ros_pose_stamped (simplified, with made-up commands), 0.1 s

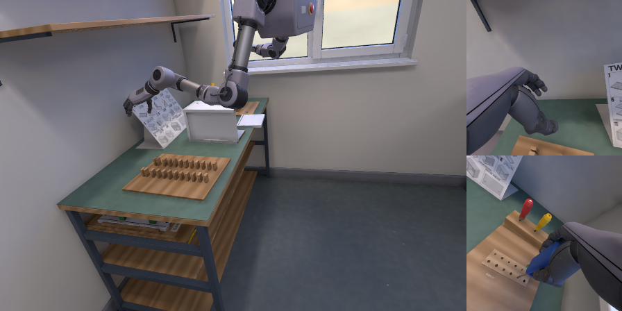R 580 -477 1036, -11 -3 -99, 95 28 -11, 36, tips 15 18 124, 22 69 125, 5 69 126, -13 68 121, -31 63 109. L 541 432 1095, 42 -13 -90, -71 -66 -24, 65, tips 15 -6 124, 24 -87 125, 5 -87 125, -14 -86 122, -36 -87 109. Base. Camera -450 1156 1417, 50 -72 -47, -85 -52 -11
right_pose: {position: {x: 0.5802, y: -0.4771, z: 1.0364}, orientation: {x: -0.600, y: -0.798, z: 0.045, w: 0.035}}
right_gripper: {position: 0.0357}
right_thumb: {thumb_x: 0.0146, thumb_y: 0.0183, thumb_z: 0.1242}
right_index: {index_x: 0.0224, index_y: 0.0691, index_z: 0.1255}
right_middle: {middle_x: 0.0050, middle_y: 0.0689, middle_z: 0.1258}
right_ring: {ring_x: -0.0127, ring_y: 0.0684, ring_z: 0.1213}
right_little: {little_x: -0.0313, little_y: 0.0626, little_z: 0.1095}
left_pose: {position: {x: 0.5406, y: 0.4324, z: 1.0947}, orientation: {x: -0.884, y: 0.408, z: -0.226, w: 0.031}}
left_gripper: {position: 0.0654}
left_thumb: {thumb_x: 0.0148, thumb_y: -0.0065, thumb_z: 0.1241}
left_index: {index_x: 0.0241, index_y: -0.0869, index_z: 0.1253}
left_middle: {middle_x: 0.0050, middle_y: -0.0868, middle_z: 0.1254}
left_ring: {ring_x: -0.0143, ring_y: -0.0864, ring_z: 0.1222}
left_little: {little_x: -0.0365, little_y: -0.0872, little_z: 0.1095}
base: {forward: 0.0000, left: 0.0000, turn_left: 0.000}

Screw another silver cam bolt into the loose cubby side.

right_pose: {position: {x: 0.5817, y: -0.4769, z: 1.0501}, orientation: {x: -0.600, y: -0.798, z: 0.045, w: 0.034}}
right_gripper: {position: 0.0210}
right_thumb: {thumb_x: 0.0184, thumb_y: 0.0593, thumb_z: 0.1093}
right_index: {index_x: 0.0204, index_y: 0.0466, index_z: 0.1181}
right_middle: {middle_x: 0.0050, middle_y: 0.0558, middle_z: 0.1207}
right_ring: {ring_x: -0.0126, ring_y: 0.0622, ring_z: 0.1196}
right_little: {little_x: -0.0317, little_y: 0.0624, little_z: 0.1095}
left_pose: {position: {x: 0.5407, y: 0.4322, z: 1.0946}, orientation: {x: -0.884, y: 0.408, z: -0.226, w: 0.031}}
left_gripper: {position: 0.0652}
left_thumb: {thumb_x: 0.0149, thumb_y: -0.0066, thumb_z: 0.1242}
left_index: {index_x: 0.0241, index_y: -0.0871, index_z: 0.1253}
left_middle: {middle_x: 0.0050, middle_y: -0.0866, middle_z: 0.1253}
left_ring: {ring_x: -0.0144, ring_y: -0.0866, ring_z: 0.1224}
left_little: {little_x: -0.0370, little_y: -0.0872, little_z: 0.1089}
base: {forward: -0.0001, left: 0.0000, turn_left: 0.000}
